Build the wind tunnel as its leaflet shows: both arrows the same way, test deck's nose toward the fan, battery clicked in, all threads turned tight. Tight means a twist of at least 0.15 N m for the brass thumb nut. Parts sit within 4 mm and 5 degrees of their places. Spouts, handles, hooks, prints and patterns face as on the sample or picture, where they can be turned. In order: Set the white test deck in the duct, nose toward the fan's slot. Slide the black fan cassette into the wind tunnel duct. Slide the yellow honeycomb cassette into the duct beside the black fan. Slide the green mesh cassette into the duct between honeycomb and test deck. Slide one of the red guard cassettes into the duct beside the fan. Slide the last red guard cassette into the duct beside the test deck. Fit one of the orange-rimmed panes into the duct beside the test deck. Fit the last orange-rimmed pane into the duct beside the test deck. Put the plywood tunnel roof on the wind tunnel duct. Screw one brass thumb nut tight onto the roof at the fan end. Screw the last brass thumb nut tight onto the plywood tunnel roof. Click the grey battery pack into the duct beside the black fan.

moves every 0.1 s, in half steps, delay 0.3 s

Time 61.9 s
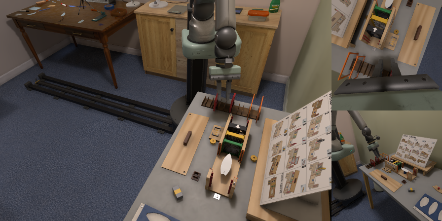C543 R548640416499592460400500502022e545515494

R499508555500528500500
R496512531500520500500
R498512514501512501500
R499508504501506501500
R500504503
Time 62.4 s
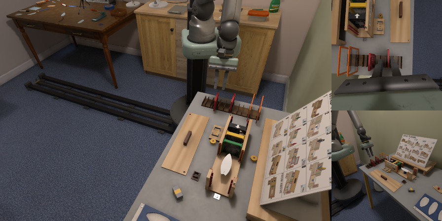C543 R548642435487591462405500532022e562512505

hold
hold
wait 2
R497518492500502500500
R495536485
R492540482499502499500
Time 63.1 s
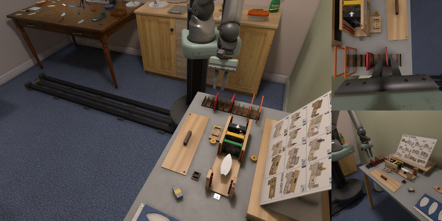C543 R547643436485592463407500536022e566513505

R492536485499502499500
R495530488500502500500
R498522490
R498512496
R499504499
